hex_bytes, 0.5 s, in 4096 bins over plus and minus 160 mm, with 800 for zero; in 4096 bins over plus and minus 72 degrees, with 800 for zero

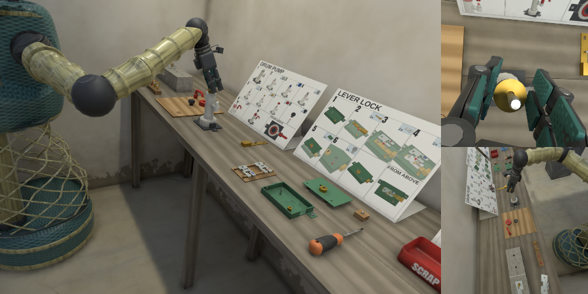R 20 319 1178, 41 90 13, 30 0 -95, 40. Camera 1348, 6 45 89, 99 -13 0

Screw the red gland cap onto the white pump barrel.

7F77F97FB800800800684
